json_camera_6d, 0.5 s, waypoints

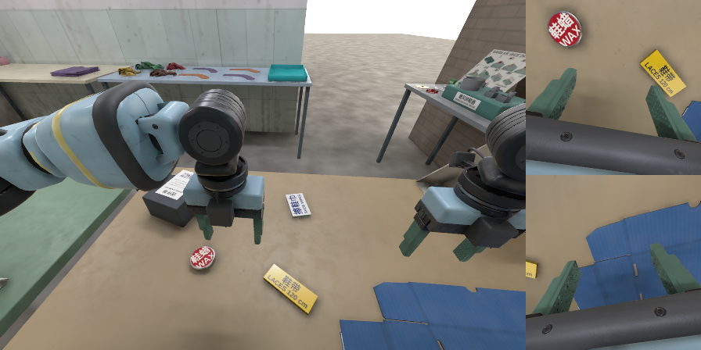R 293 128 342, 0 79 61, 99 6 -8, 80. L -54 107 364, 1 79 61, 99 6 -8, 80. Base. Head 5 38. Camera 1271, 0 -79 -61
{"right": {"position": [0.293, 0.128, 0.342], "rotation": [0.100, -0.608, 0.787, 0.995, 0.065, -0.076], "gripper": 0.080}, "left": {"position": [-0.054, 0.107, 0.364], "rotation": [0.100, -0.609, 0.786, 0.995, 0.057, -0.083], "gripper": 0.080}, "base": [0.000, 0.000, 0.000], "head": [0.085, 0.658]}

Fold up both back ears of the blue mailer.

{"right": {"position": [0.293, 0.129, 0.338], "rotation": [0.100, -0.612, 0.784, 0.995, 0.065, -0.076], "gripper": 0.080}, "left": {"position": [-0.054, 0.108, 0.361], "rotation": [0.101, -0.613, 0.784, 0.995, 0.058, -0.082], "gripper": 0.080}, "base": [-0.126, -0.015, 0.000], "head": [0.085, 0.658]}
